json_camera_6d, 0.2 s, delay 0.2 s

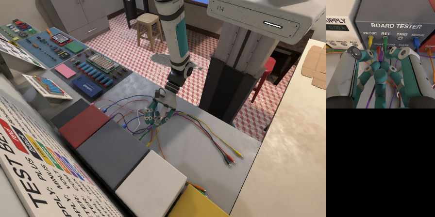R -38 61 639, -45 89 9, -17 -19 97, 22, tips 0 -29 147, 27 -9 146, 5 6 146, 12 -17 93, -8 -3 147. Base. Camera 669, -3 -60 -80
{"arm": {"position": [-0.038, 0.061, 0.639], "rotation": [-0.875, -0.421, -0.240, -0.174, -0.190, 0.966], "gripper": 0.022, "thumb": [0.000, -0.029, 0.147], "index": [0.027, -0.009, 0.146], "middle": [0.005, 0.006, 0.146], "ring": [0.012, -0.017, 0.093], "little": [-0.008, -0.003, 0.147]}, "base": [0.000, 0.000, 0.000]}

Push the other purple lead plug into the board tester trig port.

{"arm": {"position": [-0.096, 0.064, 0.660], "rotation": [-0.869, -0.442, -0.222, -0.149, -0.195, 0.970], "gripper": 0.021, "thumb": [0.000, -0.029, 0.147], "index": [0.027, -0.009, 0.146], "middle": [0.003, 0.005, 0.145], "ring": [0.012, -0.017, 0.093], "little": [-0.006, -0.002, 0.145]}, "base": [0.000, 0.000, 0.000]}
